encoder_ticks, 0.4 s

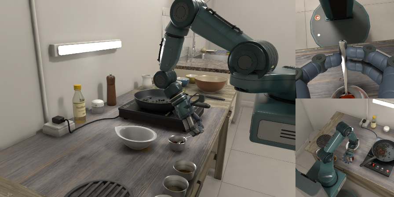R joints -35 52 51 116 -9 52 -95, 307 14 77, -64 6 -77, 7 100 2, 3, tips 0 -10 108, 10 8 109, -10 7 109. Torso joints 728. Camera 158 744 426, 42 -86 -30, -90 -44 1
1651,2634,2631,3370,1948,2639,966,3,0,-10,108,10,8,109,-10,7,109,728

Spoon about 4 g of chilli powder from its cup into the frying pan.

1656,2623,2635,3352,1954,2655,965,0,0,-7,106,10,5,107,-10,5,109,728
